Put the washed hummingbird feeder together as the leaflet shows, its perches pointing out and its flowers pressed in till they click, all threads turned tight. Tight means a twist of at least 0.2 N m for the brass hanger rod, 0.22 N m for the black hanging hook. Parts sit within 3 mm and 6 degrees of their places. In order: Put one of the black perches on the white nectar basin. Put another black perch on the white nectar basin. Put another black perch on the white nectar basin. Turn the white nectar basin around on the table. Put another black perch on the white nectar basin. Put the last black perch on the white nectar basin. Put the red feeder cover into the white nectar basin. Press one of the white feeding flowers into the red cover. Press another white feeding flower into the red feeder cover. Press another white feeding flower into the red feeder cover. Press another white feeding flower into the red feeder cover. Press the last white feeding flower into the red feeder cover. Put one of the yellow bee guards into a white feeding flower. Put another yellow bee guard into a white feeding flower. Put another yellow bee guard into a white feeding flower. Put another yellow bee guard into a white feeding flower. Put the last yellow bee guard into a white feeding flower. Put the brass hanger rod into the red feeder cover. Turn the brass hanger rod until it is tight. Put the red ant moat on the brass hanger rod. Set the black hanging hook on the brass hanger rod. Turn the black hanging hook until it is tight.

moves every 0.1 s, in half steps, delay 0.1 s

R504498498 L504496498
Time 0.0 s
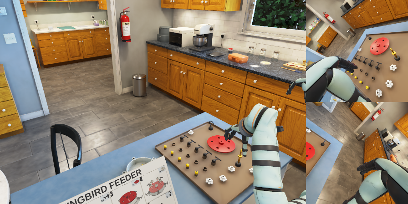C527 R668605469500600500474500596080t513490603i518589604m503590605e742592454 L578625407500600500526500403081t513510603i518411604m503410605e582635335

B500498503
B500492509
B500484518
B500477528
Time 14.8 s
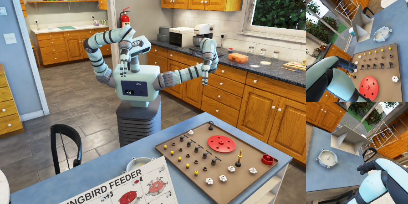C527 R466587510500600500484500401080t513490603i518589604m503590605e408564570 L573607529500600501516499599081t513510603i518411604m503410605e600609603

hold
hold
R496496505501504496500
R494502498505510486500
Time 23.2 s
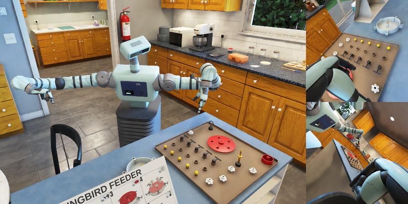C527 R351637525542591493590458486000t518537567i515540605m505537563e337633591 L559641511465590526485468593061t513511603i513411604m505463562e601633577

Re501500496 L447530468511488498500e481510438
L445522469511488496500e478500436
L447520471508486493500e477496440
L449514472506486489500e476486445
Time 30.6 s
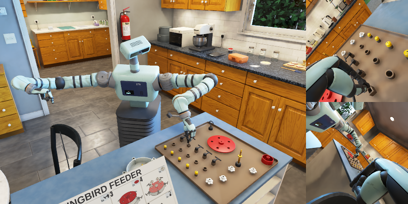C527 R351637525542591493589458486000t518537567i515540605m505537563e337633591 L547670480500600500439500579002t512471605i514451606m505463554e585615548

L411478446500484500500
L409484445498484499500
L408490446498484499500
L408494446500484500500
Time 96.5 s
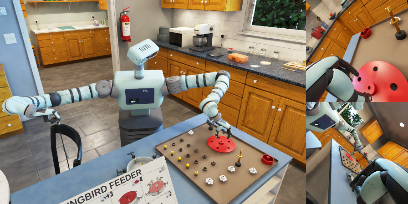C527 R385637466542591504590458509000t518537567i515540605m505537563e354633527 L596673486499600500400499509028t513489605i513433606m505464562e607611553

hold
L498514503
L498530503
L498532503
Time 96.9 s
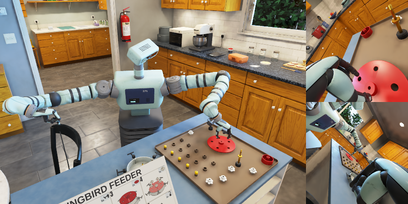C527 R384637466542591504590458509000t518537567i515540605m505537563e354633527 L596676486500600500400500509028t513489605i513433606m505464562e607612552

L499526502
L499514502
hold
hold
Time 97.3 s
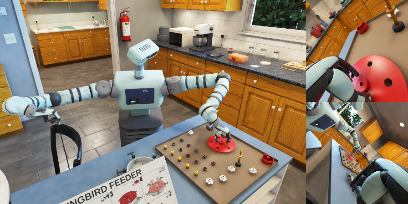C527 R384637466542591504590458509000t518537567i515540605m505537563e354633527 L596681486500600500400500509028t513489605i513433606m505464562e607613551

hold
Lt500495500i500505500
hold
Lt500495500i500505500
Lt500495500i500506500
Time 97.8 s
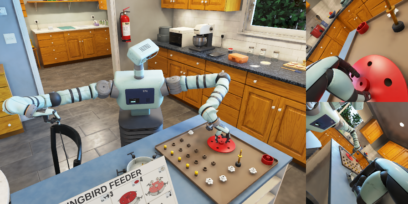C527 R384637466542591504590458509000t518537567i515540605m505537563e354633527 L596681486500600500400500509022t513485605i513437606m505464562e607613551

Lt500495500i500506500
Lt500495500i500506500
Lt500495500i500507500
Lt500499499i500503499
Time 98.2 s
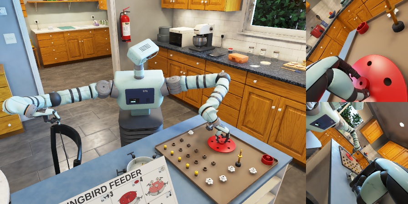C527 R384637466542591504590458509000t518537567i515540605m505537563e354633527 L596681486500600500400500509015t513481605i513444606m506464562e607613551

Lt500495498i501506498
Lt500490498i501509497m500500498
L500496503t501487497i502511497m500500497
hold
Lm500500497
Li501511497
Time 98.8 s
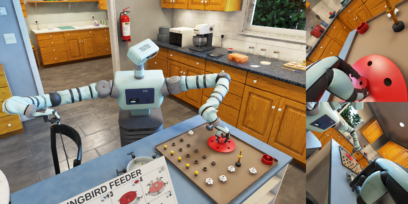C527 R384637466542591504590458509000t518537567i515540605m505537563e354633527 L596681486500600500400500509013t513480604i514444605m506463559e607613551

Lm500500497
hold
hold
L499478502498508499500t501489498m500500498
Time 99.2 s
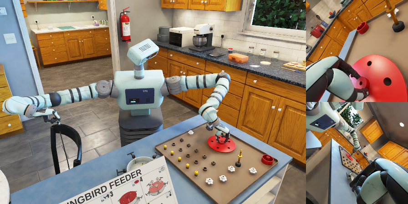C527 R384637466542591504590458509000t518537567i515540605m505537563e354633527 L596681486500600500400500509013t513480604i513444605m506463556e607613551

L496456499498516499500
L489440492500524500500
L479434484500532500500m500499498e497480508
L471440476500536500500
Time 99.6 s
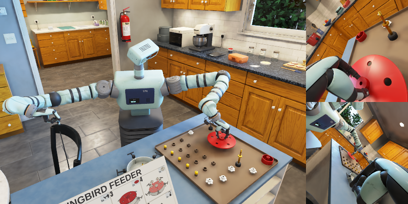C527 R385637466542591504590458509000t518537567i515540605m505537563e354632527 L593669484500600500404500526013t513480605i513444605m506463554e607610555

L461448469500536500500
L455458464500536500500
L453464460500536500500
L449470457500536500500
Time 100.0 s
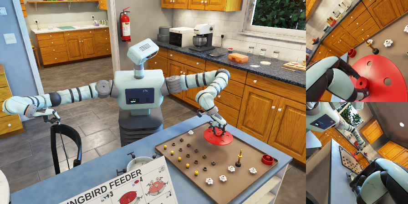C527 R384637466542591504590458509000t518537567i515540605m505537563e354632527 L584660475500600501415500552014t513480605i513444605m506462553e605608550

L447476458497536500500
L447480458497536500500
L446482455499536502500
L446488455499536502500
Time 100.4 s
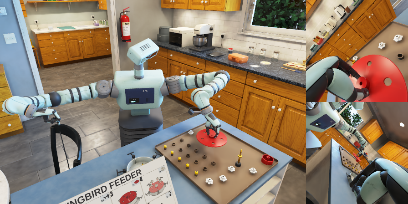C527 R384637466542591504590458509000t518537567i515540605m505537563e354632527 L572656465500600500432500574014t513480605i513444605m506462553e602608542

L446490455499538502500
L446490455499538502500
L445492457497536500500
L447496458497536500500
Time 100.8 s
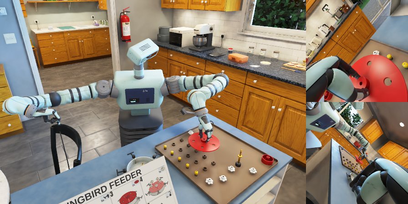C527 R384637466542591504590458509000t518537567i515540605m505537563e354632527 L558655453500600500459500591014t513480605i513444605m506462553e598610534

L448496456499536502500e472508457
L446496455499536502500
L446496455497536500500
L446498455497536500500
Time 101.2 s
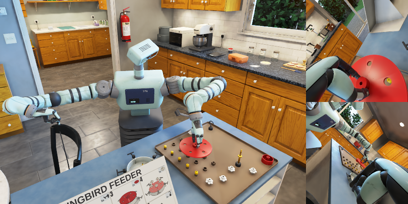C527 R384637466542591504590458509000t518537567i515540605m505537563e354633527 L547654444500600500483500598014t513480605i513444605m506462553e592612525

L448500456499536502500
L448500456499536502500
L446502455499536502500
L446506455499536502500
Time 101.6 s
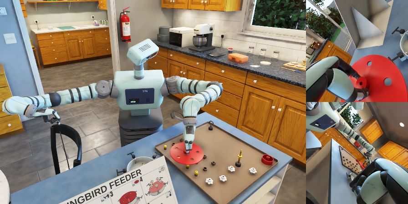C527 R384637466542591504590458509000t518537567i515540605m505537563e354633527 L534655432500600501514499599014t513480605i513444605m506462553e583617516

L449510457497536500500
L456522462497534500500
L466530472499530502500
L482520487499518502500
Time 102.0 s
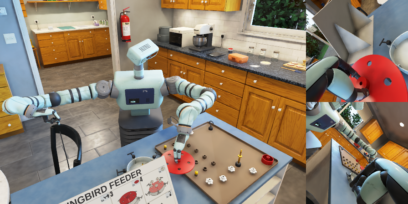C527 R384637466542591504590458509000t518537567i515540605m505537563e354633527 L525660424500600500536500593014t513480605i513444605m506462553e574623508

L497506498
hold
hold
hold
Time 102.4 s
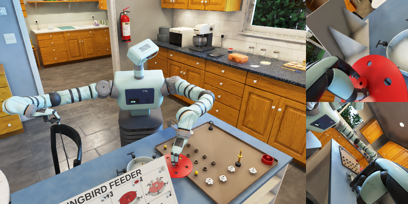C527 R384637466542591504590458509000t518537567i515540605m505537563e354633527 L524661424499600500538501592014t513480605i513444605m506462553e573624508

hold
L477486510500502500500
L451476519
L431480526
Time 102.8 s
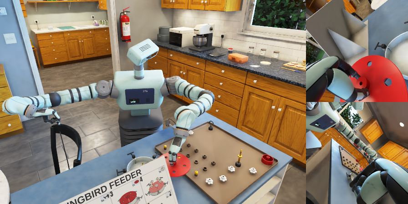C527 R384637466542591504590458509000t518537567i515540605m505537563e354633527 L519659425499600500539500592014t513480605i513444605m506462553e571622507

L419490529
L413500530
L416504530500502500500e455490484
L423514527
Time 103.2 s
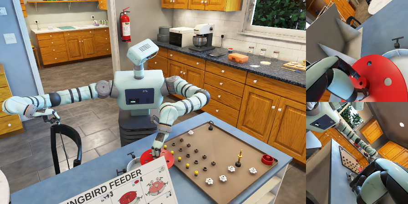C527 R384637466542591504590458509000t518537567i515540605m505537563e354632527 L500659431500600500539500592014t513480605i513444605m506462553e564620504

L431520526
L453530520
L474532511
L490520507
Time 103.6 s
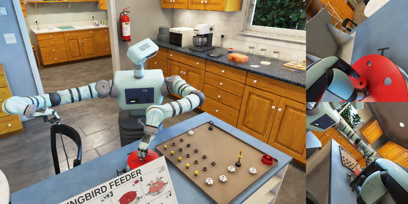C527 R384637466542591504590458509000t518537567i515540605m505537563e354632527 L488666435500600500540500592014t513480605i513444605m506462553e557622502

hold
hold
hold
hold
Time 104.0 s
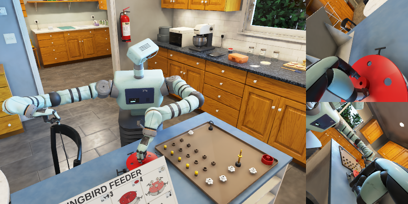C527 R384637466542591504590458509000t518537567i515540605m505537563e354632527 L488667435500600500540500592014t513480605i513444605m506462553e557623501

hold
hold
L503496502
hold
hold
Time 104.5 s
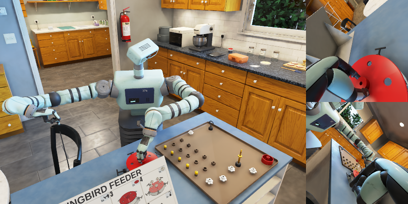C527 R384637466542591504590458509000t518537567i515540605m505537563e354632527 L488667435500600500540500592014t513480605i513444605m506462553e557623501

hold
L502498504
L500502503503502500500
L500504503
L500504503
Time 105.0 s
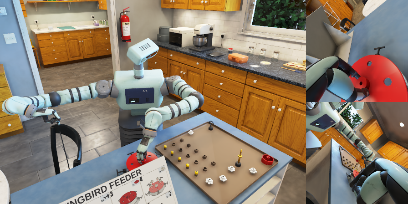C527 R384637466542591504590458509000t518537567i515540605m505537563e354632527 L488668435500600501540499591014t513480605i513444605m506462553e557623501

L502504504500502500500
L503504502
L503504502
L500504503
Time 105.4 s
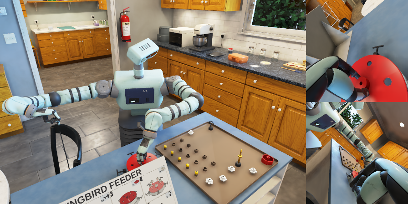C527 R384637466542591504590458509000t518537567i515540605m505537563e354632527 L488669435500600501541499591014t513480605i513444605m506462553e557624501

L500502503
L502502504
L502504504
L503506502
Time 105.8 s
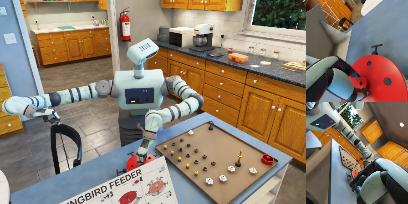C527 R384637466542591504590458509000t518537567i515540605m505537563e354632527 L488671435500600501541499591014t513480605i513444605m506462553e557625501

L502508501
L500508503
L502508504
L502508504
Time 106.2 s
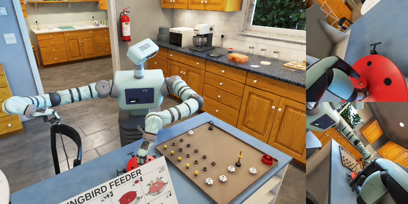C527 R384637466542591504590458509000t518537567i515540605m505537563e354632527 L488674435500600501541499591014t513480605i513444605m506462553e557627501

L503506502
L502504501
hold
hold
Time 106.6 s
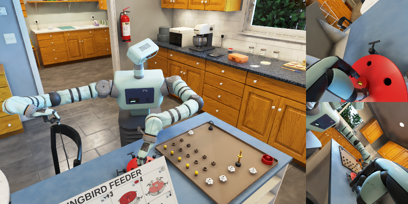C527 R384637466542591504590458509000t518537567i515540605m505537563e354632527 L488675435500600501541499591014t513480605i513444605m506462553e557627501

L502500504t501491498i501508498
Lt500497499i500503499
Lt500501500i500499500
Lt500502500i500499500
Lt500502500i500498500
Lt500503500i500498500
Lt500505500i500493500m500500501
Lt500507500i500488500m500501505
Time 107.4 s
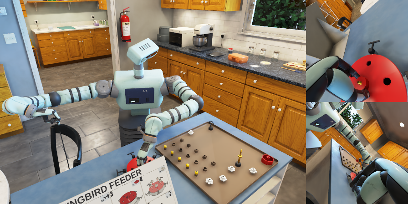C527 R384637466542591504590458509000t518537567i515540605m505537563e354632527 L488675435500600501541499591019t513484604i513441605m506462553e557628501

Li500487500m500500505
L502498501i501489500m500500505
Lm500500505
hold
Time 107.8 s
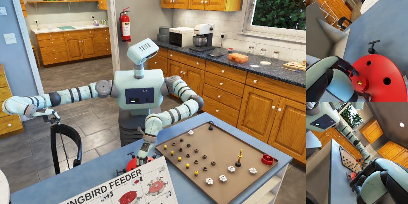C527 R384637466542591504590458509000t518537567i515540605m505537563e354632527 L488675435500600501541499591031t513489604i513428605m506463559e557628501

Li500499500
hold
L502494504i499501500
L502482504i499502500m500500501
L504470501i500504500
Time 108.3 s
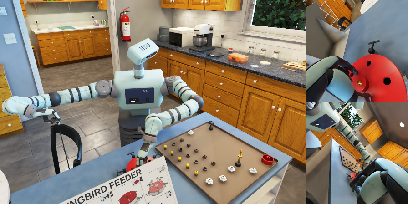C527 R384637466542591504590458509000t518537567i515540605m505537563e354632527 L488674435500600501541499591031t513489604i513428605m506463562e557627501

L522470497500494500500i500504500
L545476493500488500500
L570482487500482500500
L588488483500478500500
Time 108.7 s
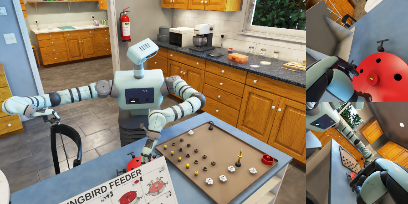C527 R384637466542591504590457509000t518537567i515540605m505537563e354632527 L497669433500600501533499594029t513489604i513432605m506463562e562624503

L596492482500476500500
L599494481500474500500
L597496480498474499500e534496515
L596496482498476499500e531494515
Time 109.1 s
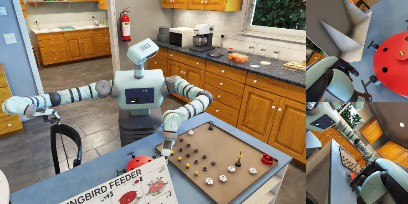C527 R384637466542591504590458509000t518537567i515540605m505537563e354632527 L518669428500600501515499599029t513489604i513432605m506463562e572623507

L597496480500476500500e526498515
L600496480500474500500
L599500481498474499500
L596500482498476499500
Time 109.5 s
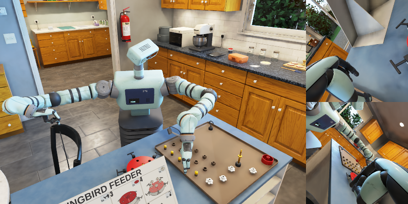C527 R384637466542591504590458509000t518537567i515540605m505537563e354633527 L540669423500600501496499600029t513489604i513432605m506463562e578623511

L596504482498476499500
L592508481498476499500
L578514486500478500500
L559518491500482500500
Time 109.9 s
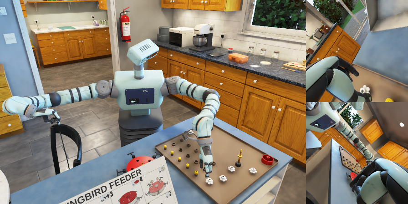C527 R384637466542591504590458509000t518537567i515540605m505537563e354633527 L561672419499600501476499597029t513489604i513432605m506463562e580625512

L534510495
L510502500
hold
hold
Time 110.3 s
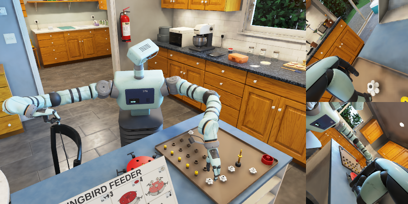C527 R384637466542591504590458509000t518537567i515540605m505537563e354633527 L563673418500600500474500597029t513489604i513432605m506463562e581626512

hold
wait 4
Lt500495500i500505500
hold
Li500505500
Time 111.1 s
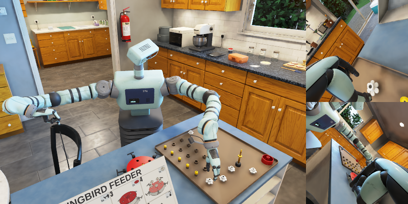C527 R384637466542591504590458509000t518537567i515540605m505537563e354633527 L563673418500600500474500597024t513486604i513436605m506463562e580626512

Lt500496500i500505500
Lt500496500i500505500
Lt500496500
Lt500499500
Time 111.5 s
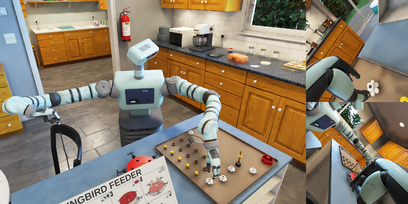C527 R384637466542591504590458509000t518537567i515540605m505537563e354633527 L563673418500600500474500597017t513482604i513441605m506463562e580626512

Lt500495499i500506499m500500499
Lt500499500i500501500m499500500
Lt500495499i501504499m500500499
Lt500500501i500497501m500500501
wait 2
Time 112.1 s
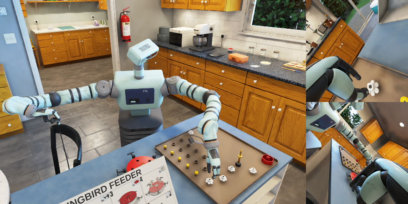C527 R384637466542591504590458509000t518537567i515540605m505537563e354633527 L563673418500600500474500597013t513479604i513443605m505463562e580626512

Lt500501500
hold
L500506503
L500524503498498499500
L500532503
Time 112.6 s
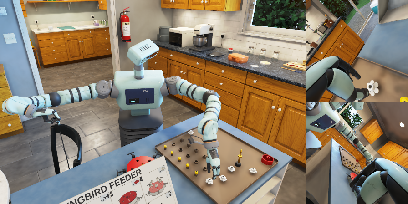C527 R384637466542591504590458509000t518537567i515540605m505537563e354633527 L563674418500600500474500597015t513480605i513441606m505463563e580627512

L499526502
L500516503
L499506504
hold
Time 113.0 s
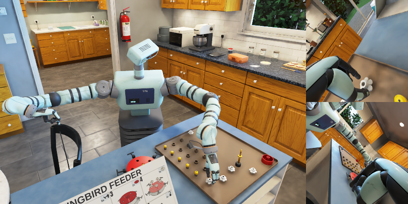C527 R384637466542591504590458509000t518537567i515540605m505537563e354633527 L563680418500600500473500596015t513480605i513441606m505463563e580629512

hold
hold
Lt500494500i500506500
hold
Lt500494500i500507500
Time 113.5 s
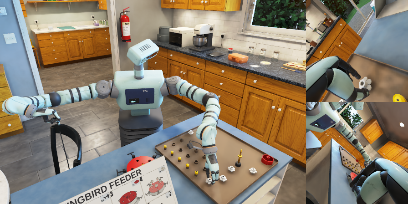C527 R384637466542591504590458509000t518537567i515540605m505537563e354633527 L563680418500600500473500596011t513477605i513444606m505463563e580629512

Lt500495500i501507500
Lt500495500i501507500
Lt500497499i501504499m500500499
Lt500493498i501508497m500500498
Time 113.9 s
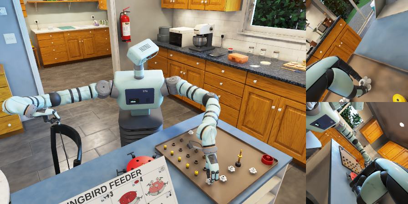C527 R384637466542591504590458509000t518537567i515540605m505537563e354633527 L563680418500600500473500596005t513474605i513449607m505463563e580629512

Lt501489496i502511495m500500497
Lt501488496
Lt501487496i501512496m500500497
Li501512496
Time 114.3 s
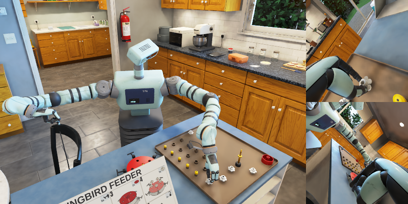C527 R384637466542591504590458509000t518537567i515540605m505537563e354633527 L563680418500600500473500596004t513473604i514450605m506463560e580629512

Lt501491498i501509498m500500497
Lt501494499i501506499
L500486503500502500500m500500497
L498466503500504500500
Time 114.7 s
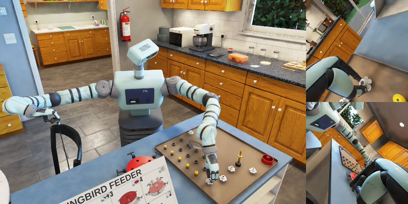C527 R384637466542591504590458509000t518537567i515540605m505537563e354633527 L563680418500600500474500596004t513473605i513450606m506463557e580629512

L478448506500508500500m500500499e492474497
L452438511500512500500e488466496
L426440515500516500500
L407454518500516500500
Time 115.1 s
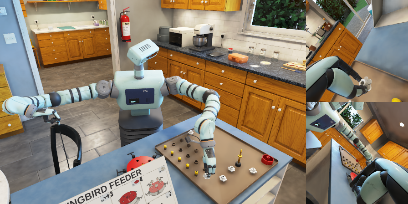C527 R384637466542591504590458509000t518537567i515540605m505537563e354632527 L555669419500600500481501598004t513473605i513450606m506463555e579622512

L398468519502516501500
L396478520502518501500i501507498m500500501
L393486520500518500500t502492497i501508497
L393490520500518500500t502490497i502509497m500500499
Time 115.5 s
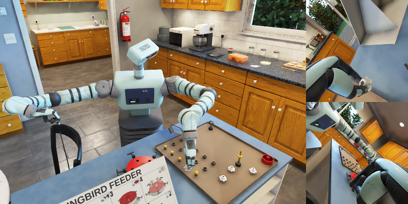C527 R384637466542591504590458509000t518537567i515540605m505537563e354632527 L532663423501600500494500600004t513473605i513450606m506463556e572620508

L394492521502518501500t502489497i502510497m500500498
L396494520500518503500t501491497i501509497e445496477
L394496518499516502500t501492498i501508497m500499498
L394498521500516500500t501494499i501507498m500499500
